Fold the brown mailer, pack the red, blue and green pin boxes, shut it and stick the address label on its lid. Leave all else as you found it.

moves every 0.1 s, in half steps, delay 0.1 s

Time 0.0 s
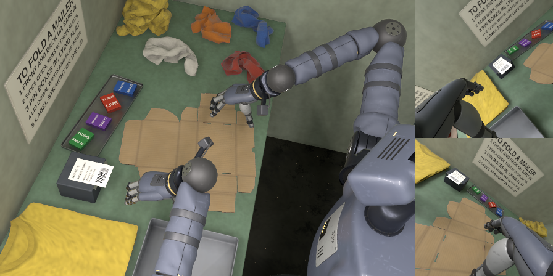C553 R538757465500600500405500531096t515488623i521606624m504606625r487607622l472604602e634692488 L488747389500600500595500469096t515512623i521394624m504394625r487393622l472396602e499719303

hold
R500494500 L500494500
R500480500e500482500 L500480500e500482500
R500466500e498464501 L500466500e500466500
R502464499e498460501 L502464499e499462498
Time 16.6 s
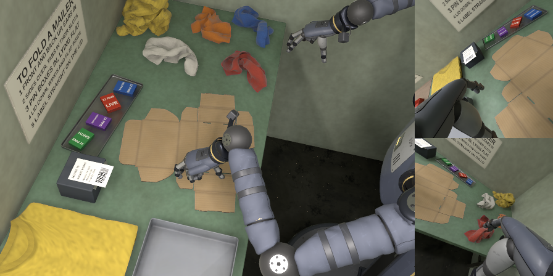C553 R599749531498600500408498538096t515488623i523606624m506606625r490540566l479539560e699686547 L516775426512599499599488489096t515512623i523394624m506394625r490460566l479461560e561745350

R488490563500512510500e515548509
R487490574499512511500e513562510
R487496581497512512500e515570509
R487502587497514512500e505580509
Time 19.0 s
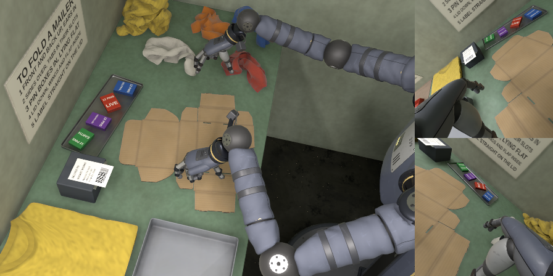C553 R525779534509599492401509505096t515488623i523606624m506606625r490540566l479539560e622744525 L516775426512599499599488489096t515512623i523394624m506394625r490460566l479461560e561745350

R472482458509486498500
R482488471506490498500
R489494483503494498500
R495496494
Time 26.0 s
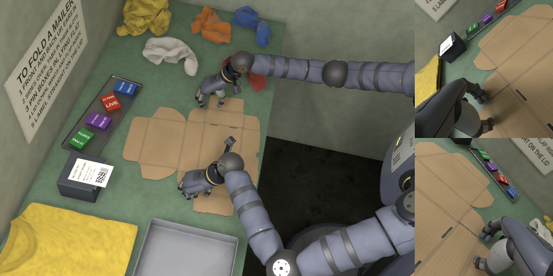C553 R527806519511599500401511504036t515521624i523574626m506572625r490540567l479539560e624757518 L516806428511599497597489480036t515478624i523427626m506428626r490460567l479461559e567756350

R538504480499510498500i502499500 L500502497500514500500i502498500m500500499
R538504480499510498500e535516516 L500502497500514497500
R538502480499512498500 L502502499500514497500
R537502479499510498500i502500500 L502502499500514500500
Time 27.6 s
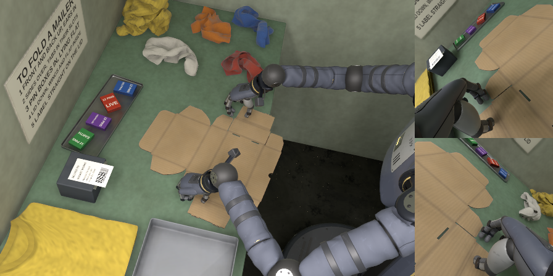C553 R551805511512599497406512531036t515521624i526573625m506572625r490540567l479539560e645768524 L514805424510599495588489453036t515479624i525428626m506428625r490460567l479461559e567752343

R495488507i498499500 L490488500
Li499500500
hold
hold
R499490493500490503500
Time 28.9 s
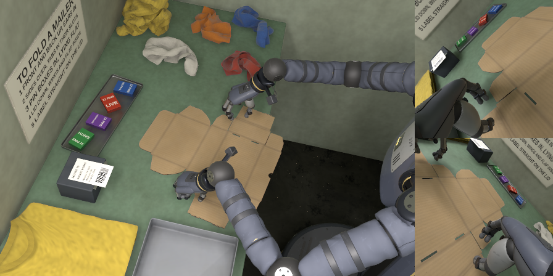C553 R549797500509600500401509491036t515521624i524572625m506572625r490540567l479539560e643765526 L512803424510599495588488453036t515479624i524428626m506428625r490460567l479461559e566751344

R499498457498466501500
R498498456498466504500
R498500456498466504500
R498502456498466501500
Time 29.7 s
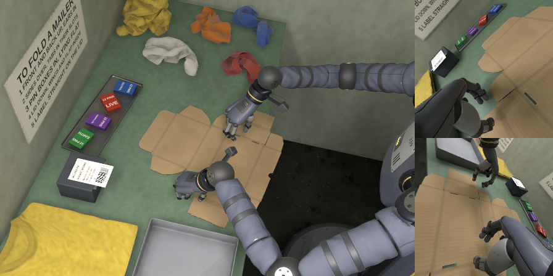C553 R549797481505600503419506442036t515521624i524572625m506572625r490540567l479539560e637764523 L512803424510599495588488453036t515479624i524428626m506428625r490460567l479461559e566751344

R499516460498466501500
R498522468500468503500
R500526477500472503500
R501528489498484501500
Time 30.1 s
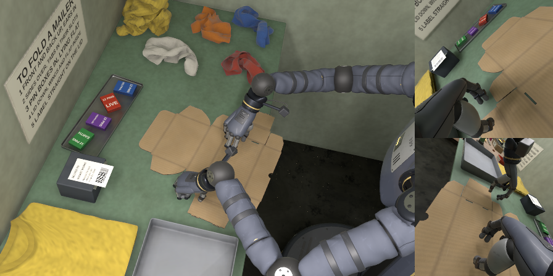C553 R548801473503600504436504423036t515521624i524572625m506572625r490540567l479539560e633765519 L512803424510599495588488453036t515479624i524428626m506428625r490460567l479461559e566751344

R500528497498494501500
R501526502
R501522502
R504526505502500499500
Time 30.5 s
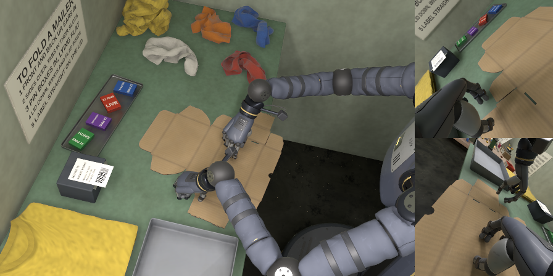C553 R548806471501600502442502418035t515521624i524571625m506572625r490540567l479539560e633766517 L512803424510599495588489453036t515479624i524428626m506428625r490460567l479461559e566751344

R505530506
Ri500502501
Rm500502501
R505532506i500503501
Ri501503502
Rm500503501 L497504502499500498500
Ri501504502 L495510504
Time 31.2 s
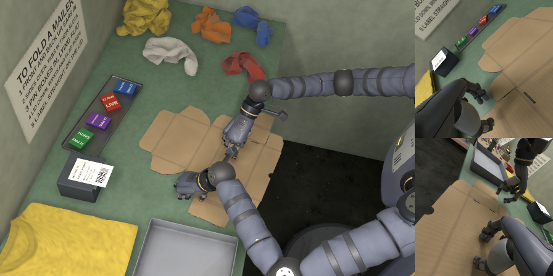C553 R548806471500600502443501418035t515521624i523571625m506571625r490540567l479539560e633766517 L512803424510599495588489453036t515479624i524428626m506428625r490460567l479461559e566751344

R506532508 L495518507
Ri500505502m500502501 L495522509499500498500
Ri500505502 L494520512
R505532506t499500501i500506502 L497512512
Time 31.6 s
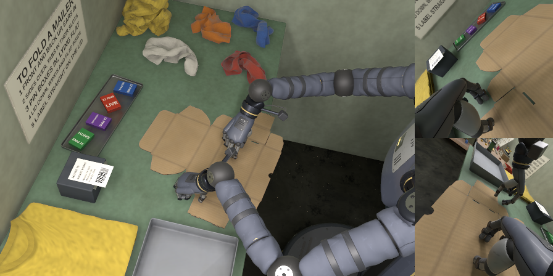C553 R548806471499600501442500418035t515521624i524570625m506573625r490540567l479539560e633766517 L512805425511599494588488453036t515479624i524428626m506428625r490460567l479461559e566752346

Ri501506501 L503508513503500498500
L501506507511500494500
Rt500499500i501507501 L498504504520500490500i501497500
R505532506 L498502504527502486500m500500501
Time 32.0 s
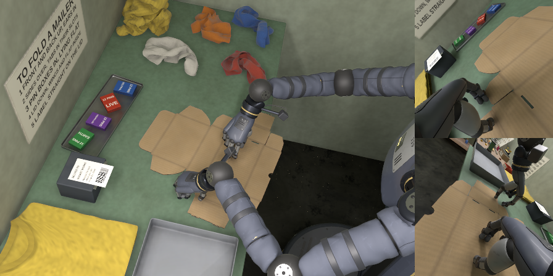C553 R548806471499600501442501418035t515522625i523571626m506573626r490540567l479539560e633766517 L512806427512599498588488453035t515479624i523430625m506428625r490460567l479461559e566753346

Ri501507501 L498498504532502485500i501496500
L499490506532502485500i502496501
Rt499499499i501508501m500500501 L501484512530500487500i502495501
L505478519524500489500i503495501
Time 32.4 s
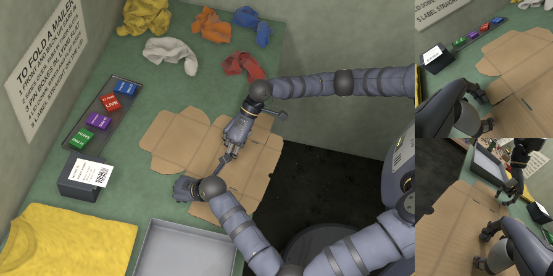C553 R548806471499600501443501418035t515521625i523571625m506573625r490540567l479539560e633766517 L512804427522595521587491451035t515479624i522430625m506428626r490460567l479461559e570754339

R505532506 L509474524518502491500i503495501
Ri501509501m500501500 L513472533i503495501
Rt500501501 L515476539i503495501e490492513
Ri501510502m500501501 L519486546500502497500
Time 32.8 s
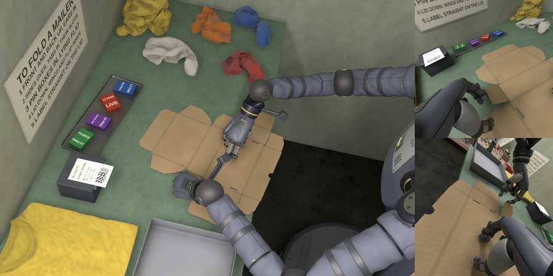C553 R548806471499600501443500418036t514521624i524571625m506572625r490540567l479539560e633766517 L513798430526592531586493450036t515479624i523429625m506428626r490460567l479461559e570754339

Rt501502500i500502501m500499500r500500499l500500499 L517492548
Rt501506499i500497500m500495499r500500497l500500497 L517498548
Rl501500497 L518506549496500501500
R504532505t501505499m500497499r500500497 L519518551492500503500i499500500
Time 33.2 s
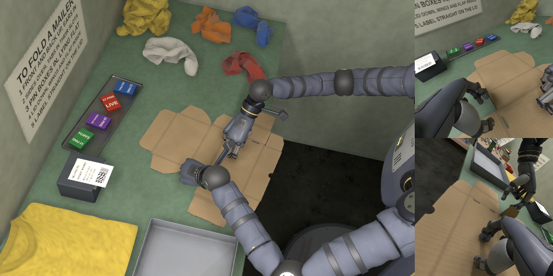C553 R548806471499600501443501418035t515522624i524572625m506572625r490540565l478539559e633766517 L518796440527591531586492450038t515479624i526425626m506428626r490460567l479461559e568754344

Rt501504499i500499500m500501500r500500497l501501498 L517526550491500505500i499501500
Rt500502500l500500498 L513534543488500504500i499502500
Rt500501500i500500501m500502501r500501498l500501498 L510536533488500504500
L507532522490500503500i499502500
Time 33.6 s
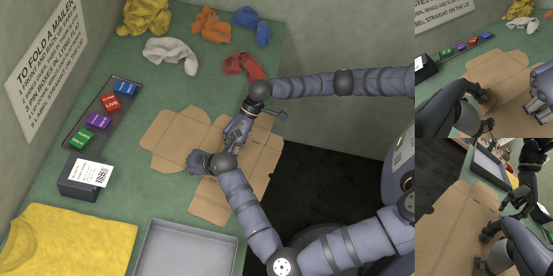C553 R548806471500600502442501418032t515523624i524571624m506570624r490540561l479540556e633766517 L522801451523594523586491450037t515479624i524426626m506428626r490460567l479461559e567757355

Rt501502500r500501500 L503526513492500503500
Rl500500501 L501516507
Rt500501500 L501508502
Ri500501501r500500501l500499501 L497492492m501497501
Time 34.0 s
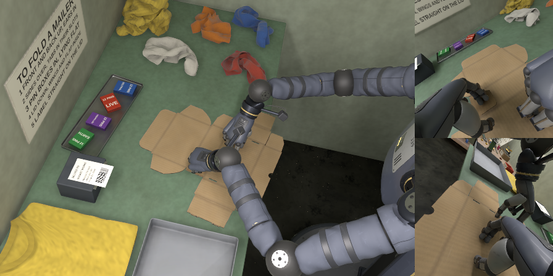C553 R548806471500600502442501418032t515523624i524570624m506570625r490541561l479540555e633766517 L523804452520596520587492451035t515479624i524428626m506430624r490460567l479461559e567758357

R506530508t500500501l500499501 L491476482
Rr500499502 L480466468
Rl501500501 L477468457e490474465
R505532506m500501500l501500501 L478478456m499501500
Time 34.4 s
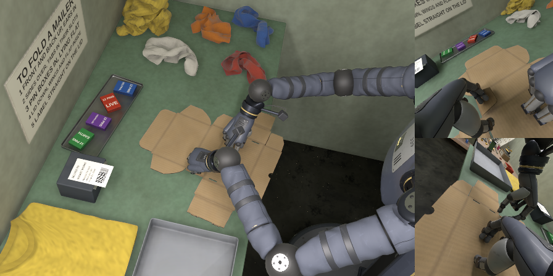C553 R548806471500600502443501418032t515523624i523571625m506571625r490541562l478539556e633766517 L521799448521596519587491451036t515479624i524428626m507427625r490460567l479461559e566756354

Ri500501501r500500501l500500501 L486490460500500500500
R505532506l500500501 L507490464500498510500
L534488466502496519500
Rr500500501 L559490472504494528500
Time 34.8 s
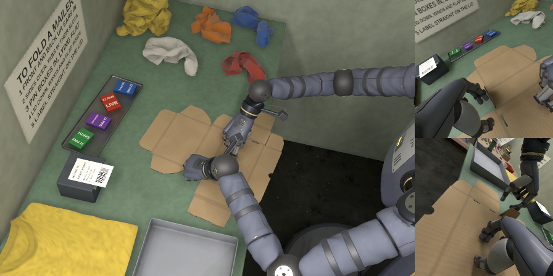C553 R548806471500600502443501418033t515523624i523570625m506571625r490540564l479539558e633766517 L520795439518596520587494451036t515479624i524428626m506428625r490460567l479461559e567753345

Rl500500501 L575492479505492532500
L583496489503492533500
L585500495503494533500
L585506502506494533500
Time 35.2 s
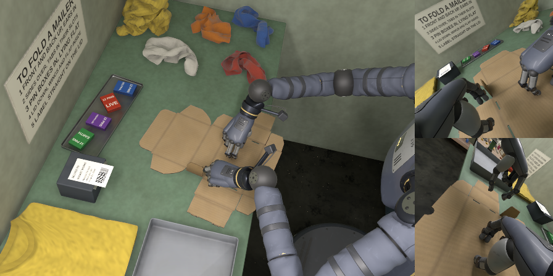C553 R548806471500600502443501418033t514523624i523570625m506571625r490540565l478539559e633766517 L535793434494597523589516456036t515479624i524428626m506428625r490460567l479461559e575758333

L585508505506492533500e547550499
L586512509504492535500e549554510
L583516511504492535500e556560520
L579522517504492535500e559562527
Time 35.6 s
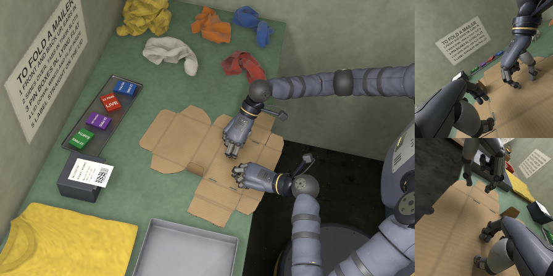C553 R548806471500600502443501418033t515523624i523570625m506572625r490540565l478539559e633766517 L553793434468591526583540462036t515479624i524428626m506428625r490460567l479461559e585768332

L576526522504492535500e560558534
L564530526505492532500e554550536
L547530524503494526500
L524520517501498514500
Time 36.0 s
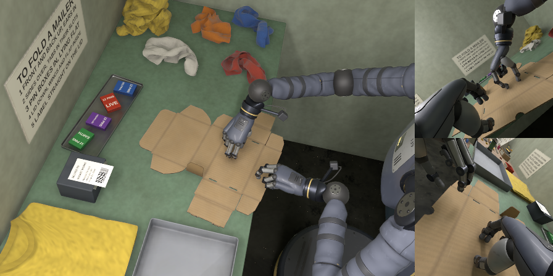C553 R548806471500600502443501418033t514523624i523570625m506572625r490540565l478539559e633766517 L570798438444579526573561469036t515479624i524428626m506428625r490460567l479461559e598781339

hold
L496502501500500500500
L496502501
hold
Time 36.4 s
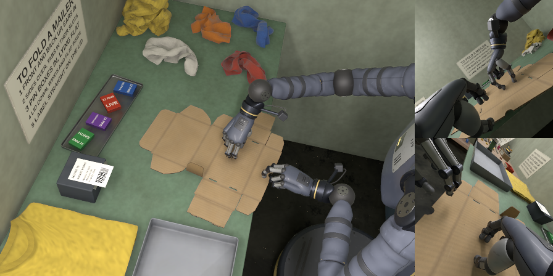C553 R548806471500600502443501418033t514523624i523570625m506572625r490540565l478539559e633766517 L573800440439575526569567471036t515479624i524428626m506428625r490460567l479461559e601783341

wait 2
L494502502
L492504503
L492504503
hold
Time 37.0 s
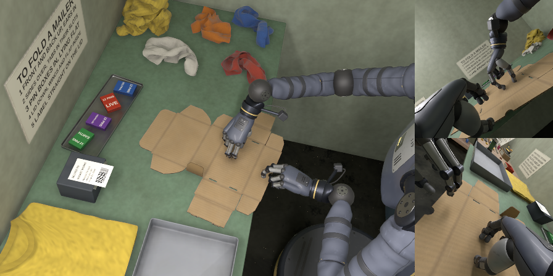C553 R548806471500600502443501418033t514523624i523570625m506572625r490540565l478539559e633766517 L572800441439575526569566471036t515479624i524428626m506428625r490460567l479461559e601783341

hold
L497512502500500500500
L495524504
L494532502
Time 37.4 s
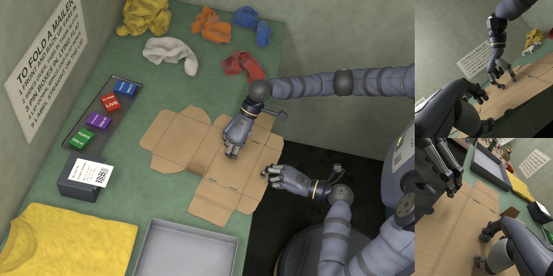C553 R548806471500600502443501418033t514523624i523570625m506572625r490540565l478539559e633766517 L572802441439575526568567471036t515479624i524428626m506428625r490460567l479461559e601783341

L492532503500502500500
L489524506
L483512508
L482500509
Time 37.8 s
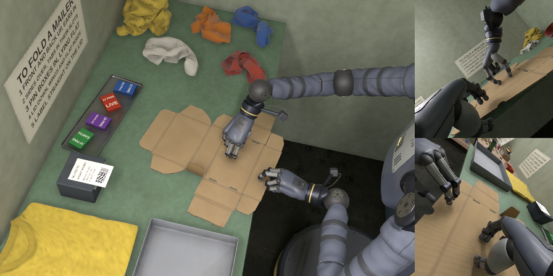C553 R548806471500600502443501418033t514523624i523570625m506572625r490540565l478539559e633766517 L571807441439574527568567470036t515479624i524428626m506428625r490460567l479461559e602784341

L483492508
L488484504
L491476505e487494503
L487472505
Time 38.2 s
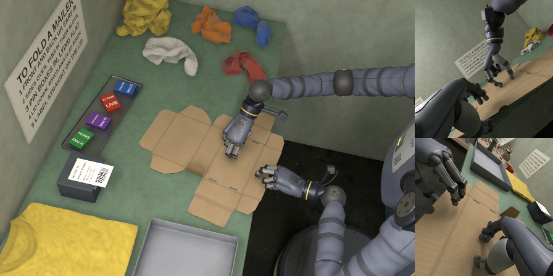C553 R548806471500600502443501418033t514523624i523570625m506572625r490540565l478539559e633766517 L569804442439574527568567470038t515481624i524428626m506428625r490460567l479461559e601783342

L482468509t500496500
L476466511499500496500
L468464515498500494500t500490499
L460468516495500491500t500488499
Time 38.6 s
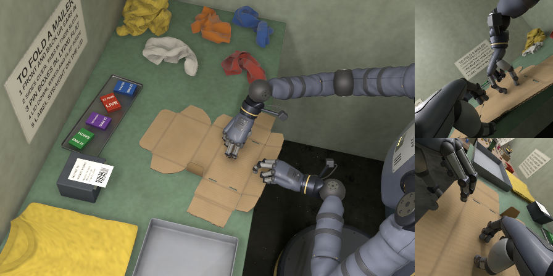C553 R548806471500600502442501418033t514523624i523570625m506572625r490540565l478539559e633766517 L566798444440576526570565470044t515487625i524428626m506428625r490460567l479461559e597782343

L451474518495498487500t500486499
L441482518493498485500t501486498e460482521
L434490516492500483500t501486498e457478516
L433502512492500483500t500487498e463478511
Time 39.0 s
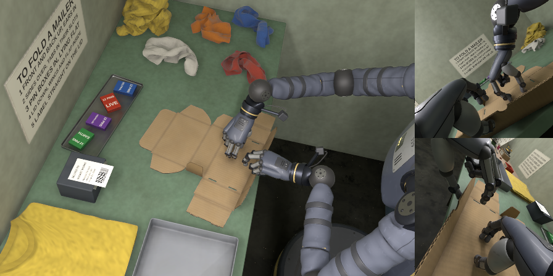C553 R548806471500600502442501418032t514523624i523570625m506572625r490540565l478539559e633766517 L556793447448583523576556467038t516481625i524428626m506428625r490460567l479461559e591780347

L433514509492500483500
L441520506492500483500
L452522507493498485500t497493499
L469520506495500491500t497495499
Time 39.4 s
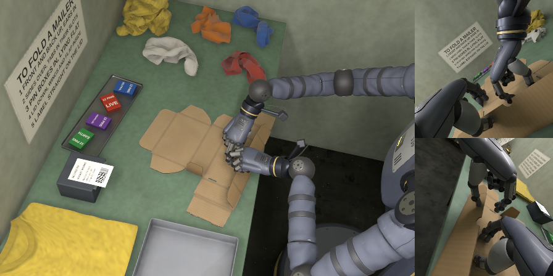C553 R548806471500600502442501418032t514523624i523570625m506572625r490540565l478539559e633766517 L545795448459590518582544464031t516474624i524428626m506428625r490460567l479461559e584776350

L482512504496500495500t497497499
L495506497t498497499
L508496491
L528490483502500506500t497498500
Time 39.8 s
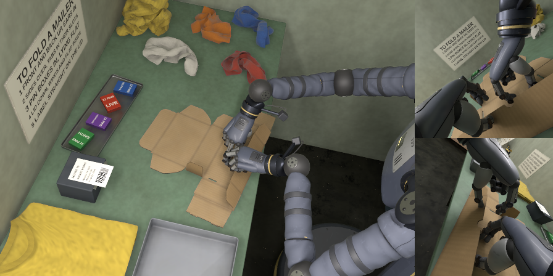C553 R548806471500600502442501418032t514523624i523571625m506572625r490540565l478539559e633766517 L545795448463591516584541464032t515474624i524428626m506428625r490460567l479461559e583775351

L541490478505500509500t498500500e516506475
L542496479505500509500t499502501
L535502483505500509500t499506501i500497500m500497500
L530504484t500509501i500495500m500495500
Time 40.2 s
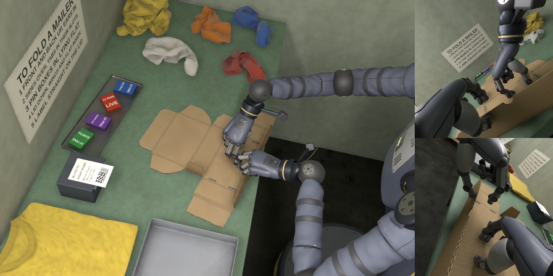C553 R548806471500600502442501418033t515523624i523570625m506572625r490540565l478539559e633766517 L553793444457588519581547465032t513475624i524428626m506428625r490460567l479461559e586776347

L528502478499498498500t501509500
L532494463496496485500
L532488447493496475500t501502500e500488467
L523492432490496467500t501500500e494476454
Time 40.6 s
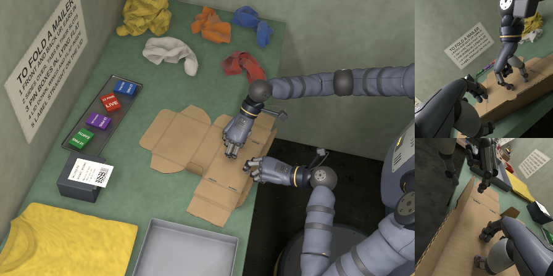C553 R548806471500600502442501418033t515523624i523570625m506572625r490540565l478539559e633766517 L561792437461590518584543466046t514484624i524423626m506423625r490460567l479461559e590777342

L508498425491494466500e494468444
L496506427493494468500
L485514433492496473500
L481530446495498484500
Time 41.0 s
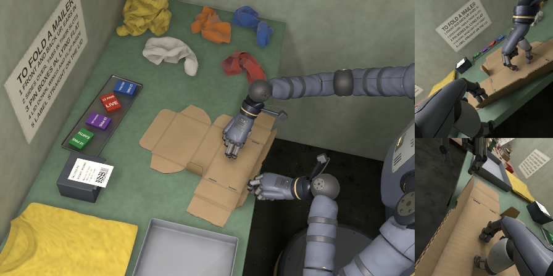C553 R548806471500600502442501418033t515523624i523570625m506572625r490540565l478539559e633766517 L564792421483598511592520468046t515484624i524423626m506423625r490460567l479461559e589771330

L480546462499500496500
L480552478
L484546490500500503500
L490528497
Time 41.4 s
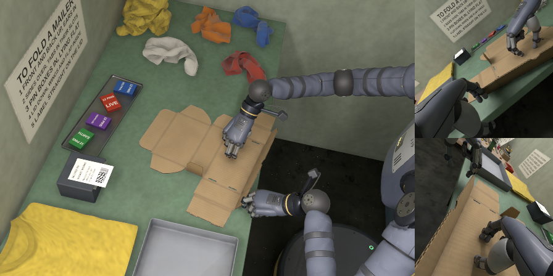C553 R548806471500600502442501418033t515523624i523570625m506572625r490540565l478539559e633766517 L560802413486598510593517468046t515484624i524423626m506423625r490460567l479461559e594765319

hold
hold
L497502502
L495504504
L483504508
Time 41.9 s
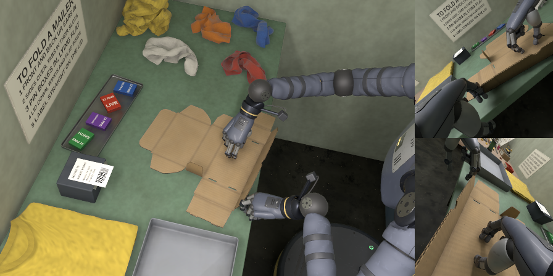C553 R548806471500600502442501418033t515523624i523570625m506572625r490540565l478539559e633766517 L560803412486598510593517468046t515484624i524423626m506423625r490460567l479461559e594765318

L471506512
L462506517
L458506521502502499500
L459504525e479500522
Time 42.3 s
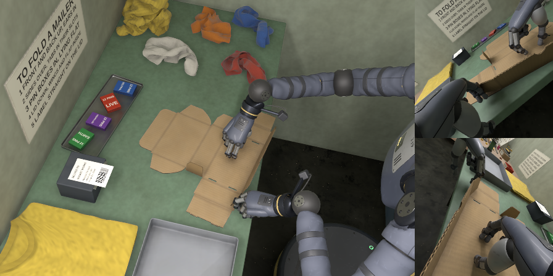C553 R548806471500600502442501418033t515523624i523570625m506572625r490540565l478539559e633766517 L554804415486598511593517467046t515484624i523423626m506423625r490460567l479461559e593766321

L464500528500500500500e478504527
L472496535500500503500e483510534
L480494539i501499499e487516538
L492492542501498502500e488518543
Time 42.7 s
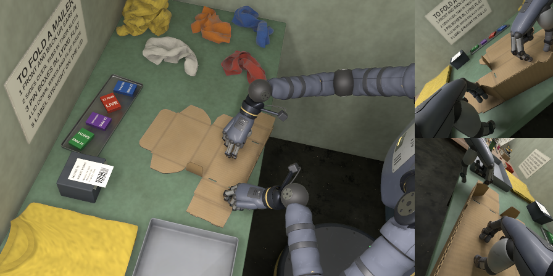C553 R548806471500600502442501418033t515523624i523570625m506572625r490540565l478539559e633766517 L548803421485598511593518467046t515484624i523424626m506423625r490460567l479461559e588767326

L501490543501494502500i501498500
L508488542500492500500
L514488540499492498500i500499500
L513490533499494496500t500495500i499502500m500502500r500500499
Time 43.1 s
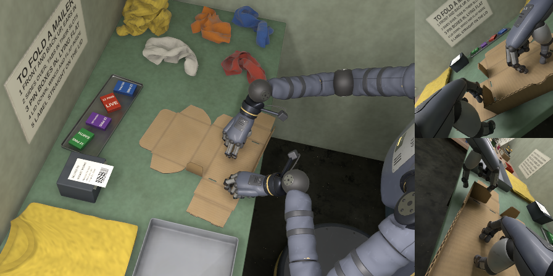C553 R548806471500600502442501418033t515523624i523570625m506572625r490540565l478539559e633766517 L549800430484598511594519471046t515484624i524422625m506423625r490460567l479461559e586772336

L509494524497498492500t501489499i499505500m500505499r500500497l500499498
L501498514497500492500t502479496i499510499m500510498l500500497
L495500509498500494500t502479495i500511498m500510497r500500497l501500497
L492500509499502493500r500500497l501499498
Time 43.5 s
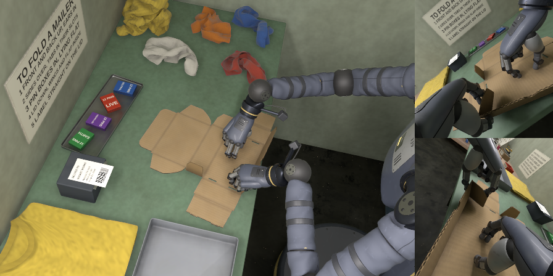C553 R548806471500600502442501418033t515523624i523570625m506572625r490540565l478539559e633766517 L551799434488599509595514473027t515472623i523429625m506431624r490460564l479461557e585774344

L492498509499502493500t502487495i499507498m500505498r500500497l501499498
L492498509498502494500t502489496i499506498r500500497l500500498
L495498509498504494500t502487495i499506498m500503499r500500497l500500498
L496500508498504494500t503485494i500507498m500504499l500500498
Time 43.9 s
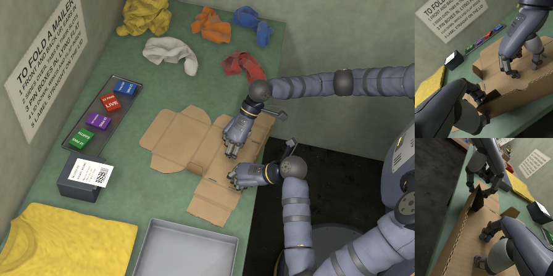C553 R548806471500600502442501418033t515523624i523570625m506572625r490540565l478539559e633766517 L550799435493599508595509471013t515464621i522435623m506437621r490460560l479460554e584774346

L497500510498506494500i500507498r500499497l500499498
L499500511499506496500t504478492i499514497m500510498l500499498
R506532508 L500500510499506496500t505478491i499514496m500509498
L503500510t506478491i499515496m500508498r499499499l500499499
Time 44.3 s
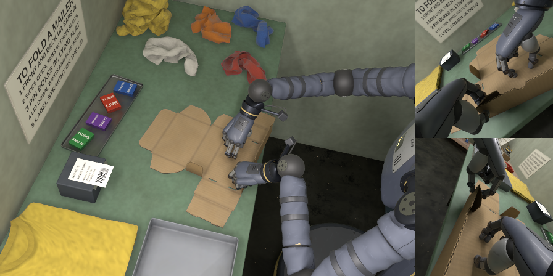C553 R548806471500600502442501418033t514523624i523570625m506572625r490540565l478539559e633766517 L551799436497600506594505468002t513459620i522441622m506443621r490459557l479459552e583773346

L502500509t506479491i499511497m499511496
L505500509500502497500m499512496r500499499
L506502508t507477490i498512496m499512495r500499499
Lt508476489i498513496m499513494
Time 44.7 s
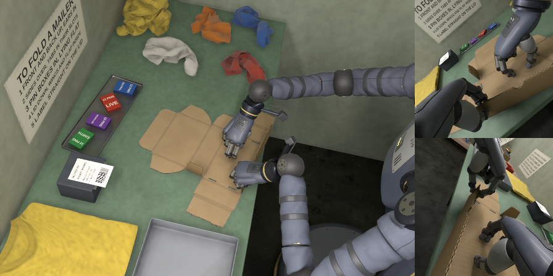C553 R548806471500600502442501418033t515523624i523570625m506572625r490540565l478539559e633766517 L551799436499600506594503467000t513459621i523444623m506445622r490458556l478458551e582773347

L505504509500502500500t508476489i498512496r500499499
Lt508478490i498510496m500511494
L502504509t506484493i499507497m501508496
L499506508t502494498i500502499m500503499
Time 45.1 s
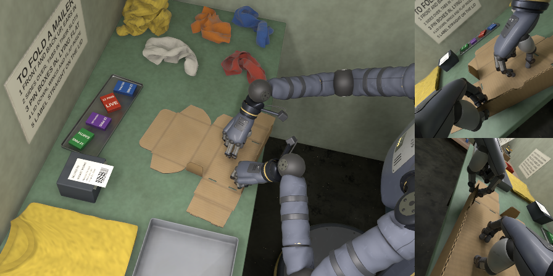C553 R548806471500600502442501418033t514523624i523570625m506572625r490540565l478539559e633766517 L552799435498600506594504466000t513459622i522444624m505446622r490457556l478458551e582773347

L498506507t500501500i501499500m499499500
L495504504t500501500i500498500m499498500
L493504501t501499500i500499500m500499500
L489504496t501500499i500499500m500498500
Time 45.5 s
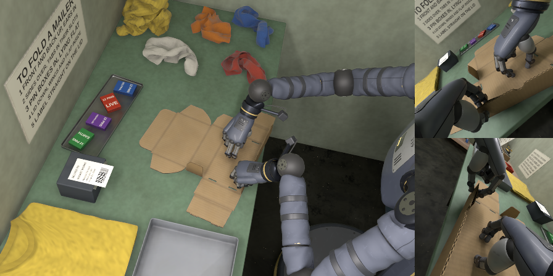C553 R548806471500600502442501418032t515523624i523571625m506572625r490540565l478539559e633766517 L551799436498600506594504466005t511463622i523442624m504444622r490457556l478458551e582773346

L485504491t501504499i500496500m500495500r500501501
L483504485t502509501i501490501m500492502r500502504l500501501
L481504482t502509501i501490501m501493502l501502506
L480504480t502512501i501489501m501491502r500501507l500501504e496486475
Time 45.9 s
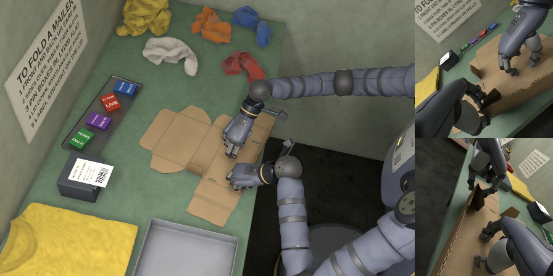C553 R548806471500600502442501418032t515524624i523571625m506572625r490540565l478539559e633766517 L549799433499600506594503466020t514471623i523435625m505438623r490459558l478459552e582772344

L477502477t501509501i500495501l500501503
L477494474499506498500t501509500i500498500m501494501r500500504l500500502
L480484478497514500500t500501501m501496501
L480472488496522501500t499498500r500500502l500500502
